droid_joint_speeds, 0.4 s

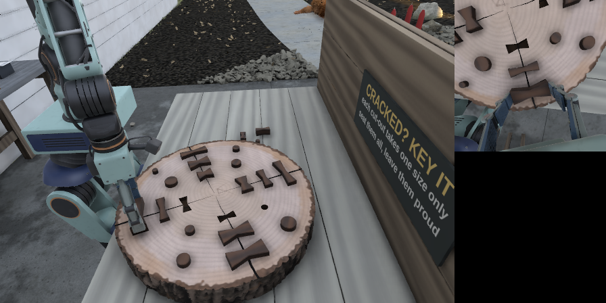R joints 42 22 -14 133 12 25 -88, 227 -284 97, 0 -1 -100, 38 -93 1, 89. Torso joints 400. Base. Camera 501 -721 574, -9 80 -59, 100 5 -8

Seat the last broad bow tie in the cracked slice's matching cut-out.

[0.05, 0.11, 0.06, 0.00, 0.05, -0.11, -0.05, 0.43, 0.000, 0.000, 0.000, 0.000]
